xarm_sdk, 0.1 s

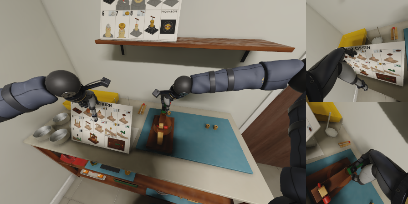R 553 -146 261, 1 0 -100, 99 16 1, 16, tips 15 25 124, 15 69 125, 6 43 74, -10 41 65, -21 39 59. L 521 200 316, 0 0 -100, -96 -26 0, 96, tips 15 13 123, 24 -106 124, 6 -106 125, -10 -40 66, -21 -39 59. Base. Camera 135 -13 648, 77 -12 -63, -15 -99 0
right.set_servo_cartesian([552.7, -145.5, 261.3, 179.3, 0.1, 99.1])
right.set_gripper_position(143)
right.move_thumb(14.6, 24.8, 124.3)
right.move_index(15.3, 68.8, 125.2)
right.move_middle(6.3, 43.2, 73.9)
right.move_ring(-10.1, 41.1, 64.8)
right.move_little(-21.2, 38.8, 58.7)
left.set_servo_cartesian([521.1, 200.4, 316.0, 179.9, -0.2, -74.7])
left.set_gripper_position(850)
left.move_thumb(14.8, 12.7, 122.8)
left.move_index(23.9, -106.1, 124.0)
left.move_middle(6.5, -106.2, 125.3)
left.move_ring(-9.9, -40.2, 66.0)
left.move_little(-21.4, -38.7, 59.4)
base.move(0.0, 0.0, 0.0)

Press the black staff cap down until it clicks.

right.set_servo_cartesian([552.9, -145.9, 276.6, 177.8, 0.3, 99.1])
right.move_thumb(14.8, 25.4, 124.3)
right.move_index(15.2, 68.5, 125.1)
right.move_middle(6.2, 43.3, 74.2)
right.move_ring(-10.2, 40.7, 65.2)
right.move_little(-20.8, 38.9, 58.9)
left.set_servo_cartesian([520.9, 200.4, 316.1, 179.9, -0.2, -74.7])
left.move_thumb(14.9, 12.6, 122.8)
left.move_index(23.8, -105.4, 123.9)
left.move_middle(6.4, -106.4, 125.3)
left.move_ring(-9.8, -40.4, 66.5)
left.move_little(-21.2, -38.6, 59.3)
